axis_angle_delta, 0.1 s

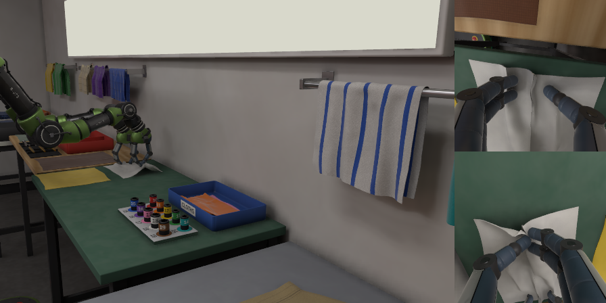R 664 -86 51, -5 0 -100, -100 1 5, 0, tips 0 -7 145, 12 5 147, -12 2 146. L 656 103 19, -9 0 -100, 100 2 -9, 35, tips 0 27 145, 12 -25 146, -12 -25 146. Base. Camera 24 -1783 487, 53 82 -21, 84 -54 0

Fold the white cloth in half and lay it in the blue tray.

right position: 0.0 0.0 0.0; thumb: 0.0 1.3 -0.6; index: 0.0 -1.1 -0.5; middle: 0.0 -0.9 -0.5
left position: -0.7 0.0 -0.2; rotation: 0.06 1.00 -0.01 0.4; gripper: 2.7; thumb: 0.0 -0.5 -0.2; index: 0.0 0.4 -0.1; middle: 0.0 0.4 -0.1
base: 0.0 0.0 0.0
